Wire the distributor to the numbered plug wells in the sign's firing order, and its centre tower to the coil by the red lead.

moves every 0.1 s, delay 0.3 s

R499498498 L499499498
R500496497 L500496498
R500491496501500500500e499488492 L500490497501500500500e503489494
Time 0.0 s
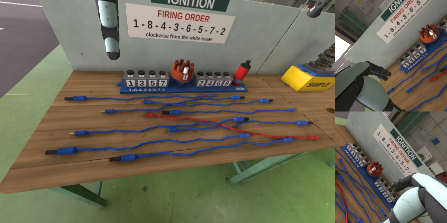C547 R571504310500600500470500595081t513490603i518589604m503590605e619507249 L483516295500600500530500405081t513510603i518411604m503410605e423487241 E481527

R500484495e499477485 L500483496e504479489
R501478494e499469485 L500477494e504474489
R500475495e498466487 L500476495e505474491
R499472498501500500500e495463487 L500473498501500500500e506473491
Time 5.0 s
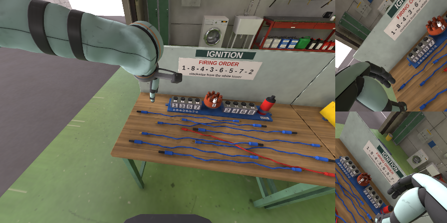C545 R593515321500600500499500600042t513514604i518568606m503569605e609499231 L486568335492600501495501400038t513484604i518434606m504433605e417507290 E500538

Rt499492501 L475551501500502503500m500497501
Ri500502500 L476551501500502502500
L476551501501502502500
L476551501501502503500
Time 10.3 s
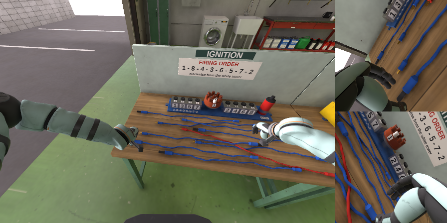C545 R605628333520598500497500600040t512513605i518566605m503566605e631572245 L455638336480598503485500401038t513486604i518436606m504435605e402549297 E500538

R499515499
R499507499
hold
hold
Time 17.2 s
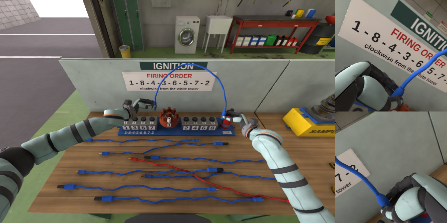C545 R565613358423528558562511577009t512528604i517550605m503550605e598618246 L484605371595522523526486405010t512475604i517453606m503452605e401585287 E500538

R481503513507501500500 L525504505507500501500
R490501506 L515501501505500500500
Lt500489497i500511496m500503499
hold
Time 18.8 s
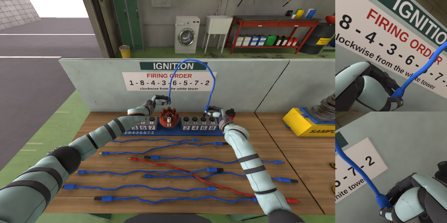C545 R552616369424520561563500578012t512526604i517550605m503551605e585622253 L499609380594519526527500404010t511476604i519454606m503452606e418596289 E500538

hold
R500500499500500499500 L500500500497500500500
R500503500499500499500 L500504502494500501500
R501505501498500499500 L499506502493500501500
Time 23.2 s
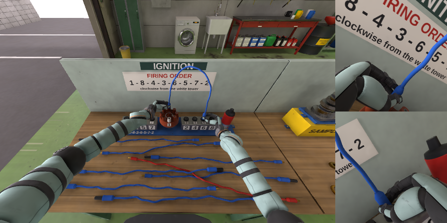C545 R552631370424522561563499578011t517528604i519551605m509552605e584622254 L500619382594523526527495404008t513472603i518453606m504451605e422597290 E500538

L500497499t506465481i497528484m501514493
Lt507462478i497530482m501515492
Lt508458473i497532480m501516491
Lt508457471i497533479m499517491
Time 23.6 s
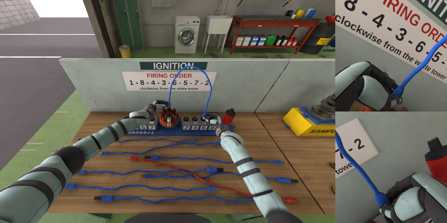C545 R552631370424523561563500578011t515527604i519551605m508551605e584622252 L499619381594524525527495404008t512473603i518453606m503452605e421597290 E500538

Rt504535481i498477489m496486494 Lt506463480i497526486m500513493
R499498499t501513496i499492497m498495498 L500498498t502487496i499509497m502505498
Rt500499500i500501500m501500500 L500499498t501501500i500499500m503500500
R500499498t501499500m502501500 Lt501502500i500499500m502499500
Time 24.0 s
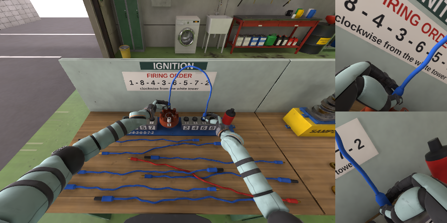C545 R552630369424523561563500578011t514527604i518551605m508551605e584622252 L499619381594524525527495404008t512474604i518454606m502452605e421597289 E500538

R502499497t501499500i500502500m502502500 L498499498t501502500i500499500m501498500
R508497492t501499500i500502500m501502500 L490496496t500502499i500498499m500498499
R515494486t500494500i500505500m501505500 L480494493t500504500i500494499m500495499
R519491481500499499500t499491500i500508500m500508500 L470492490t500508500i500486498m500490499
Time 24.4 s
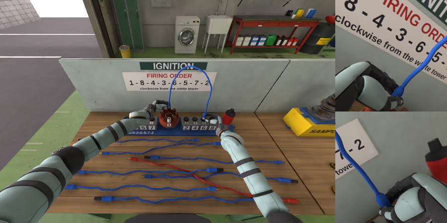C545 R552630369424523561563500578015t514525604i518553605m508553606e584622252 L499619381594523525527495404012t512476604i518452607m505450606e421597289 E500538

R520491480500499498500t499493500m498506500 L463490488500501502500t500509501i500486499m499488500
R510492483498498494500t499496500i499504500m496504500 L456492486500501507500t500505501
R499494486496496490500t499499500 L451494484499502511500i500496500
R491496489496495487500 L447496483498503513500
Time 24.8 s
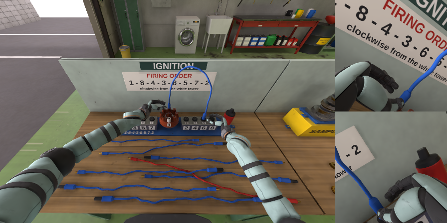C545 R558628364424524561562500578025t514520604i519557605m508558606e591621247 L491617379594524526527495404021t512480604i518446606m505445605e413595287 E500538

R486496491495494485500m499500500e510493505 L445498482498503515500
R485497491494494484500e511491508 L444499482498503517500
R485498491494493483500 L445500481498504518500
R486500492494492481500 L448503482498504520500
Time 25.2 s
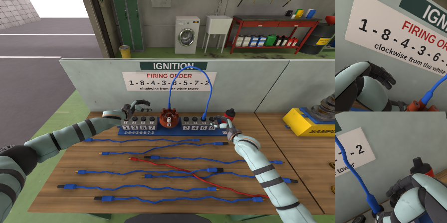C545 R559627358425537556558495581032t513517604i518561605m504562606e597619244 L470615372590538523526498403036t512485605i518436605m504437605e393582283 E500538

R486501493493492479500 L451506483497504522500
R486502493492492479500 L455508485497504523500
R487503493492492479500 L458509486498504523500
R488503494492492479500 L460510486497504523500
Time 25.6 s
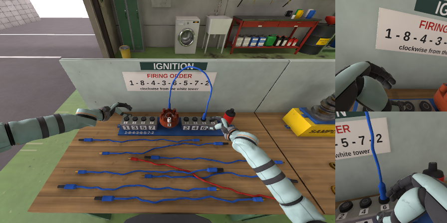C545 R553627354434561544547488588032t513517604i518561605m504562606e601615248 L446617364577561518521501402036t512485605i518436605m504436605e381560277 E500538

R488503494493492479500 L462511486497504523500e509468507
R488503494493492479500 L463511487498504523500
R488504494492492479500 L463512487498504524500
R487504494492492479500 L463512487497503524500
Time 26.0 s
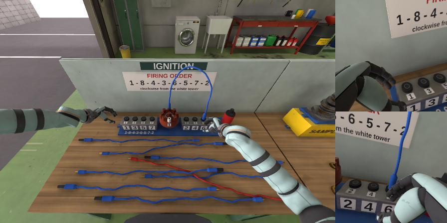C545 R547630351454584528532486594032t513517604i518561605m504562606e603611256 L427622357553584511515503401036t512485605i518436605m504436605e380543276 E500538

R487504494493492479500 L463512487497503523500
R487504494493492479500 L463512487497504523500
R487506494492492479500 L465513487498504523500e502501503
R488512494493493481500 L468518489498503521500e496512500
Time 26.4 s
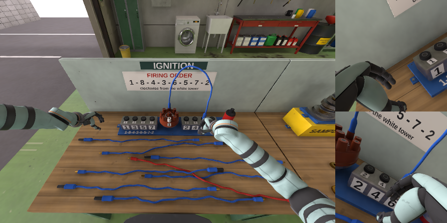C545 R543633348481597514515489598032t513517604i518561605m504562606e599608266 L409628351522597505508504400036t512485605i518436605m504436605e383534277 E500538

R491517495495494484500e490499508 L473523490498503517500e495520501
R495520497497497491500e491500506 L485523494499502510500e496523502
R499519498498499497500 L496520497e497524502
R501511499 L500511499
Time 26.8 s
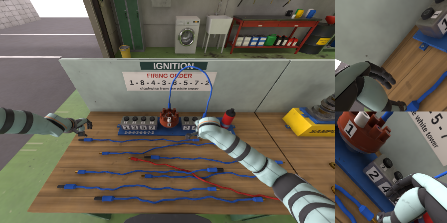C545 R538637346512599503501497600032t513517604i518561605m504562606e591607275 L392636346489599501502501400036t512485605i518436605m504436605e383535278 E500538

R502503499
hold
hold
hold
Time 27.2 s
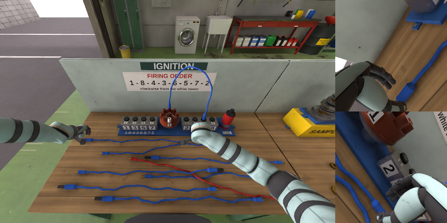C545 R537645345521598500498500600032t513517604i518561605m504562606e589607276 L388645344481598500500500400036t512485605i518436605m504436605e382543278 E500538

hold
L502498499
hold
R502499499
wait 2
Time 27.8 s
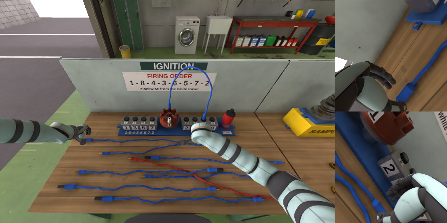C545 R537645345520598500497500600032t513517604i518561605m504562606e589607276 L388645344481598500500500400036t512485605i518436605m504436605e382543278 E500538

hold
R500504500500501500500t500505500i500495500m499494500 L501504499t500493500i500504500m499505500
R501509500 L501510499
R501510499501501500500t500505500i500495500m500494500 L501510499i500504500m500505500e500513502
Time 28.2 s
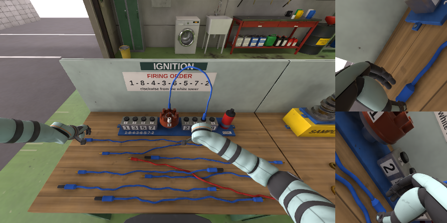C545 R537646345520598500497500600032t513517604i518561605m504562606e589607276 L388645344481598500500500400036t512485605i518436605m504436605e382543278 E500538

R500509499t500504500i500495500m500494499 L501508499t500494500i500504500m500505500e499512500
R501506499t500504500i500495500m500494499 L501505499t500495500i500504500m500505500e499511500
R501503499t500504500i500495500m500494500 L501502499i500504500m500505500
Rt500504500i500494500m500495500 Lt500495500i500504500m500505500
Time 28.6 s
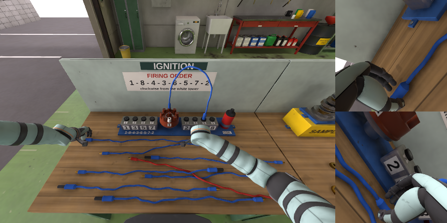C545 R537649345520598501499500600022t513521604i518556605m503556606e588608275 L388650344481598500500500400025t513478605i518440605m503441605e382547278 E500538

Rt500504500i500494500m500501500 L501499499t500495500i500504500m500505500
Rt499500500i500494500 Lt500500499i500504501m500500499
Rt500503499i500497499m500498499 Lt500500499i500504500m500499499
Rt501510497i500493497m500495499 Lt501492498i500502499m500503499
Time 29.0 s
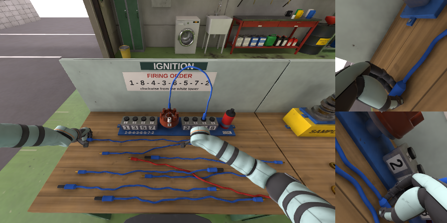C545 R537651345520598501499499600013t513525605i518551606m503550606e588609275 L388651344481598500500500400016t513474605i518445605m503446606e381549278 E500538

R501499498499500501500t502516495i499490496m500493498 L500498499t502485496i500505498m500506499
R501492497500501505500t502517494i499489495m500494498 L501492498501498497500t502480494i499508497m500508498
R501483497501503509500m501494498 L501485496502496492500t502483494i499510496
R502473495502504514500 L502477494503495486500m501507497
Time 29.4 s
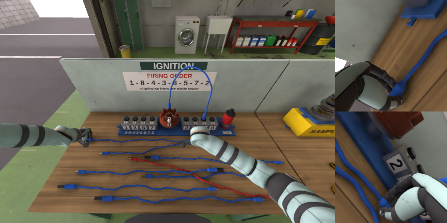C545 R537651345520598500499500600010t513526604i518549606m503549605e588609275 L388651344481598500500500400013t513472604i518447605m503447605e381549278 E500538

R503466493502505518500t501514496i500491497 L503471494504494481500t501486495
R502465492502506521500t501512496i500492497m500495498 L505469493505493479500i500509497
R501465493503506523500t501514496i500491497e516498488 L507470493505492478500
R501467493503506523500t501515495i499489496m500494497 L509473493504492478500
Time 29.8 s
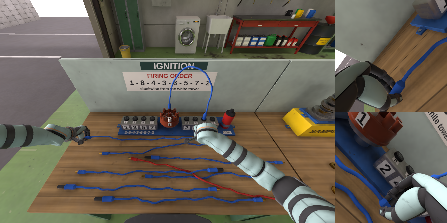C545 R537640343499600502505498600010t513527604i517549605m504549605e593609271 L389642343501600504508504400009t513470604i517448605m503448605e376545269 E500538

R501469493503506523500t501516495 L510474493505492478500
R501471493503506522500 L511475493505491478500
R500472493502506522500 L512477493505492477500
R499475494502506523500 L514479494505492477500
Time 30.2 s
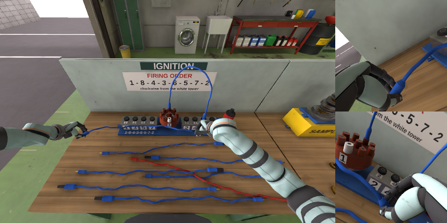C545 R536627341469595507514497599010t513526604i518549605m504549605e599608267 L393632341529595512521506402009t513470604i518448605m504449605e372542261 E500538

R499477495503506523500 L516480495505492478500
R499479496503506523500t501515495i500491496m500495498 L518481496505492478500
R498482497503506523500t501513496i500492497 L520484497506492478500
R497484498503506523500t501515495i500491496 L521486498506492477500
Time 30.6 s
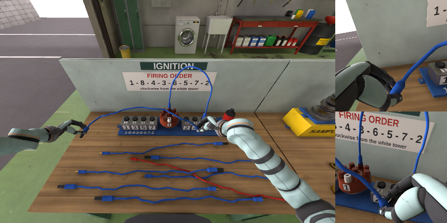C545 R535615339440578514524501597010t513526604i517549605m504549605e602610259 L400622339557579524535503407009t513470604i518448605m504448605e367546249 E500538

R496486499503506523500t501513496i499492497 L522487499505491477500
R495487505503507523500m500496498 L529488503505491478500
R494488513503506521500t501512497i499493498 L535490508506492479500t500486495
R492491527502504515500t501513496i499492497 L542492518504494484500e516552512
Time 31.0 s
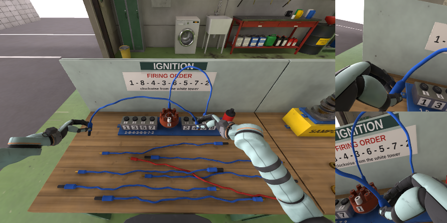C545 R533607338418552524532507595010t513526604i518549605m503549605e599616251 L409615338576554538547496412009t513470604i518448605m504448605e365559239 E500538

R490495539501503509500t501514496i500491497 L548495527502496491500e520541530
R490501546t501512496i500492497 L549499533501498496500e524534539
R490504548501501501500t501514495i500491496m501495498 L548503533501500499500e528530542
R488508544502500500500t501516495i499490496m501494498 L547506531502501500500e532529539
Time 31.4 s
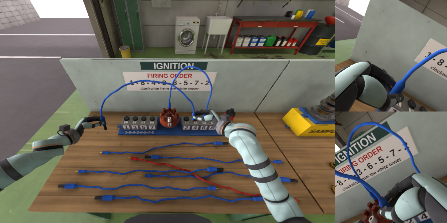C545 R529602348409527531536513592010t513526604i517549605m503549605e591621251 L426610345582529549554488417009t513470604i518448604m504448605e370581238 E500538

R483510538503500500500t501517494 L544508528503500501500e536529534
R477509528506501499500 L540508525506500501500e539530526
R471508519509501499500 L535507521509500501500e540530518
R472505512508501499500 L528505516509500501500
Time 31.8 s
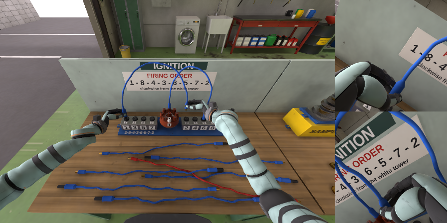C545 R523605368408524532536513593010t513526604i518549605m504549605e583617266 L447613359583526550554488417009t513470604i518448604m504448605e381595254 E500538

R478503507507500499500 L522503511507500501500
R488501503t501513496i499491497 L512501505504500500500
Rt501511497i500493498m500495498
R500498499
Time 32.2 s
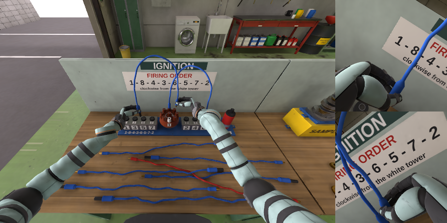C545 R511609377409520535536501593010t513527604i518549605m504549605e571616273 L462616369582520553554499416009t513470604i518448604m504448605e401609263 E500538

hold
hold
hold
Lm500507497
